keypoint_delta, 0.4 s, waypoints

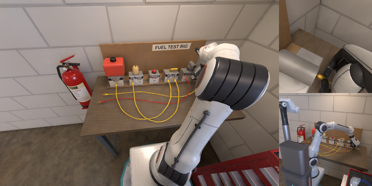R 453 503 605, -23 95 19, 97 21 11, 0, tips 24 52 155, 26 77 157, 9 65 87, -14 62 78, -32 60 71. Base. Camera 1408, 0 73 68, 100 0 0

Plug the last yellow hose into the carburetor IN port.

R500499505495500499504502500t505523487i504479487m499499501r499500501l501499501 B500499500
